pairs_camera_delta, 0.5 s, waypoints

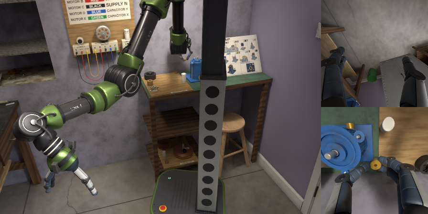R 187 -366 1959, 5 87 49, -95 19 -26, 16, tips 0 -16 145, 12 17 146, -12 17 146. L -276 252 804, 5 87 49, 98 5 -19, 126, tips 0 75 145, 12 -74 147, -12 -74 147. Base. Camera 806, -5 -87 -49

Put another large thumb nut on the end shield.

R: position x=+72 y=-64 z=+28 rotation rx=+0.1 ry=+1.0 rz=+0.6 grip=-15 thumb thumb_x=+0 thumb_y=+6 thumb_z=-3 index index_x=+0 index_y=-6 index_z=-2 middle middle_x=+0 middle_y=-5 middle_z=-2 | L: position x=+0 y=-1 z=+0 rotation rx=+0.0 ry=+0.0 rz=+0.1 | base forward=+0 left=+0 turn_left=+0.0
